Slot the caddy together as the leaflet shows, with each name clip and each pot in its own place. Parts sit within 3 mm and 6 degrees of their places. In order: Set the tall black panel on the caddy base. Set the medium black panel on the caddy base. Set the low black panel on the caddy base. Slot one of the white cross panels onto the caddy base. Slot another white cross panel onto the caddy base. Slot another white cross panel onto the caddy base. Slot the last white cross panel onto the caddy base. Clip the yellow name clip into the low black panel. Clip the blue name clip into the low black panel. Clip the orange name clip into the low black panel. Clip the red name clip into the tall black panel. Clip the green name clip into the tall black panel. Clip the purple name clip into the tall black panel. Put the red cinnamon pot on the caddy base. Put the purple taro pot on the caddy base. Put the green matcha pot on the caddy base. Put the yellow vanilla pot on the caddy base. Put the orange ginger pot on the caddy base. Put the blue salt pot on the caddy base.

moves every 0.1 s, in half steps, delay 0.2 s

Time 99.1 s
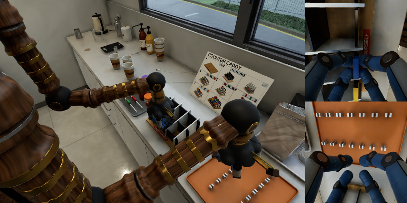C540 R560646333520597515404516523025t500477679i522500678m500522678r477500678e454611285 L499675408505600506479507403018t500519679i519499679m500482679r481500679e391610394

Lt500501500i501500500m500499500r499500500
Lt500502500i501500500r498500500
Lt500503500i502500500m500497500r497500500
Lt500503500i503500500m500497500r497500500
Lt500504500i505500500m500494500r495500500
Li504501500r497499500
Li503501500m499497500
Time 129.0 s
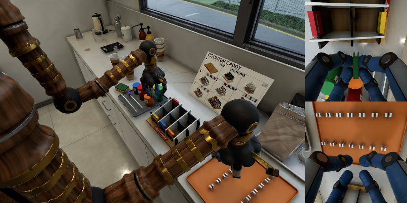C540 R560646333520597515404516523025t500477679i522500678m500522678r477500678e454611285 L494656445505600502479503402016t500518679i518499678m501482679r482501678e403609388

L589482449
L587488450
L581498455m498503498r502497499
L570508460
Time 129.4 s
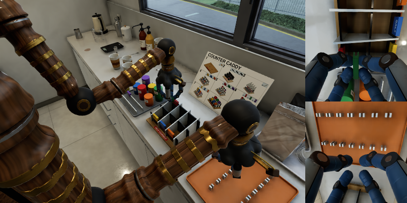C540 R560646333520597515404516523025t500477679i522500678m500522678r477500678e454611284 L517652432504600502479503402016t500518679i518499679m501482679r482501678e428601375

L545520475
L520524487
L504516496
hold
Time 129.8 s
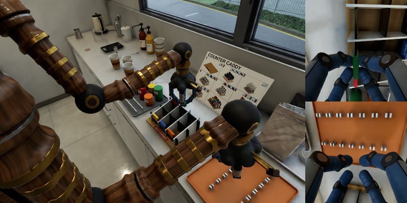C540 R560646333520597515404516523025t500477679i522500678m500522678r477500678e454610284 L528655426504600502479503402016t500518679i518499678m501482678r482500678e435597373

hold
L497500500
L497502500
L497510503499500501500i497502499m497502499r501498500
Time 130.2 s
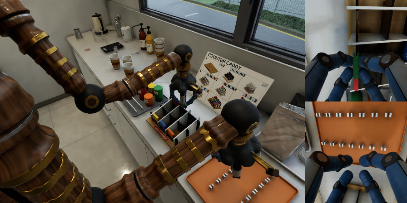C540 R560646333520597515404516523025t500477679i522500678m500522678r477500678e454611284 L529656426505600503479504402016t500518679i518499678m501482678r482500678e435597373

L497520503494500503500t500497499i498502499r500499500
L496520501t500498499m498502499
L496516501m499502499
L497518500
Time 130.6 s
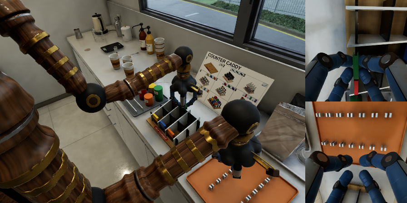C540 R560646333520597516404516523025t500477679i522500678m500522678r477500678e454611284 L529659426503600500479501402016t500518679i519499679m500482679r481501678e436596373

L497518500i499502500m498501500
L497514500
L497510500e510494496
Lr500499500e510494496
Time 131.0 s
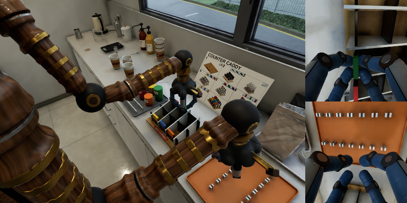C540 R560646333520597515404516523025t500477679i522500678m500522678r477500678e454611284 L529664426503600500479501402017t500518679i519499679m501481679r481501678e436597374

hold
Lt500499499m499502499
hold
L499500501500500500500i499501499m499501499
Lt500499500i499500500
Lt500500501i501500500m500499500r499500500
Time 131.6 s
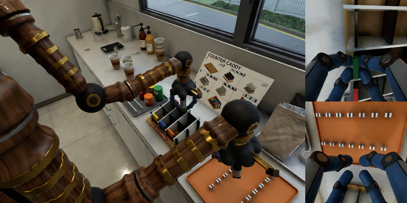C540 R560646333520597515404516523025t500477679i522500678m500522678r477500678e454610284 L529664426503600500479501402017t500518679i519499679m501481679r481500678e436596373

Lt500501500i502500500m500498500r498500500
Lt500502500i502501500m500498500r497500500
Lt500503499i503501500m499497500r497500500
Lt500507500i505501500m499495500r494500500
Lr496500500
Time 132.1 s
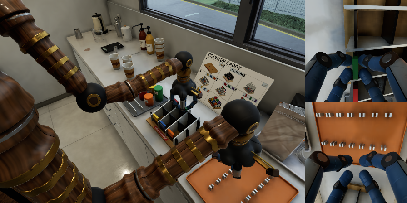C540 R560646333520597515404516523025t500477679i522500678m500522678r477500678e454610284 L529665426503600500479501402021t500519679i521499679m501479679r479500678e436596373

L496498501t500504500r498500501
hold
L497496500
L497484500
L493468504
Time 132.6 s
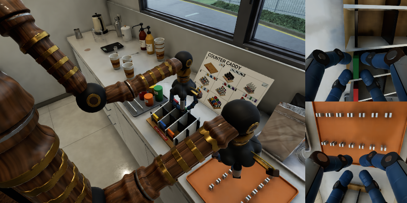C540 R560646333520597515404516523025t500477679i522500678m500522678r477500678e454610284 L529665426503600500479501402031t500526679i525499679m500475679r475500679e436596373

L474460519i500501500
L452460536501500499500
L433466551r499500500
L421472559501500499500
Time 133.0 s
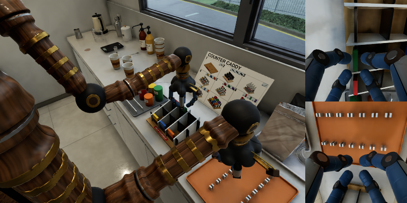C540 R560646333520597516404516523025t500477679i522500678m500522678r477500678e454610284 L525658429504600501479501402031t500526679i525500679m500475679r475500679e433598374

L418476564501500499500
L418480564501500499500
L418484564501500499500e455520528
L417486563503500497500e454518526
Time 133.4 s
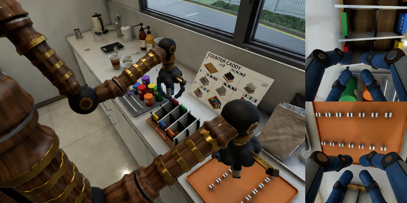C540 R560646333520597516404516523025t500477679i522500678m500522678r477500678e454610284 L511652440505600502479503402031t500526679i525500679m500475679r475500679e424602379

L417488563
L415492564501500499500
L417496566500500497500
L417498566502500496500
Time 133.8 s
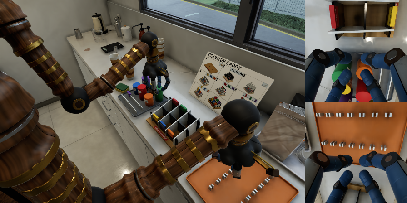C540 R560646333520597516404516523025t500477679i522500678m500522678r477500678e454611285 L494649454508600504479505402031t500526679i525500679m500475679r474500679e412607385

L417502563
L417508563501500499500
L418514562503500497500
L420518560503500497500
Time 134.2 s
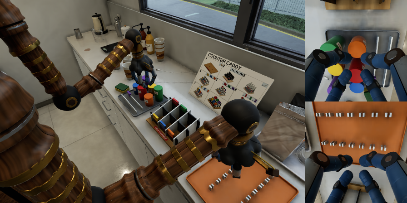C540 R560646333520597515404516523025t500477679i522500678m500522678r477500678e454611285 L475648468510599505479507403031t500526679i525500679m500475679r474500679e399610394

L421526559503500497500e438500530
L425538558503500497500e435498530
L430550554502500496500
L437562547
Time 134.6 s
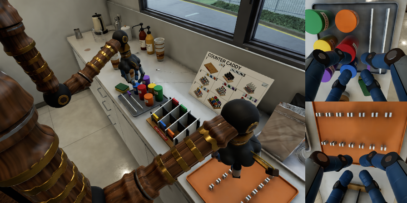C540 R559646333520597515404516523025t500477679i522500678m500522678r477500678e454611285 L458653482511599507479509403031t500526679i525500679m500475679r474500679e384610401

L455570533503500497500
L471572521
L480562510
L493546501e490498504
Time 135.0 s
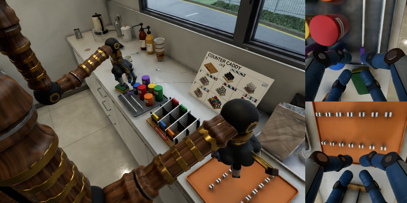C540 R559646333520597515404516523025t500477679i522500678m500522678r477500678e454611285 L445666492513599508479510403031t500526679i525500679m500475679r474500679e373609404

L497524500
hold
hold
hold
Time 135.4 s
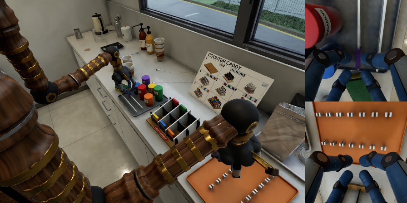C540 R559646333520597515404516523025t500477679i522500678m500522678r477500678e454611285 L443677494514599508479511403031t500526679i525500679m500475679r474500679e370609405

L501498499498500504500
L503502497494498508500
L503518494495498507500
L500532494498500504500
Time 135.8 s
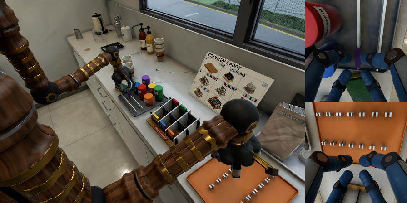C540 R559646333520597515404516523025t500477679i522500678m500522678r477500678e454611285 L442677495512599508479510403031t500526679i525500679m500475679r474500679e372609405

L497530497
L499522496
L496510498
hold
